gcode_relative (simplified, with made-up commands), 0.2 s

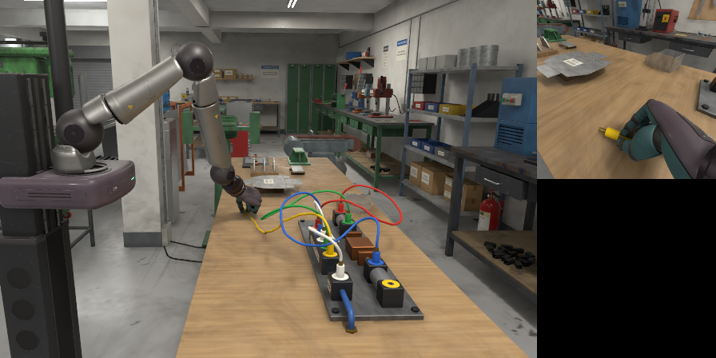R 460 340 14, -21 50 -84, 92 39 0, 0, tips 16 36 124, 16 54 126, 6 44 71, -10 40 63, -21 39 57. Base. Camera 604 -1061 450, -4 97 -22, 100 5 1

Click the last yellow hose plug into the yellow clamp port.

G91 G1 X-0.1 Y-2.3 Z17.8 A-0.5 B-0.1 C1.0 S0.0
M100 (middle) 0.0 0.1 -2.7
M100 (ring) 0.1 -0.1 -2.4
M100 (little) 0.5 0.0 -1.1
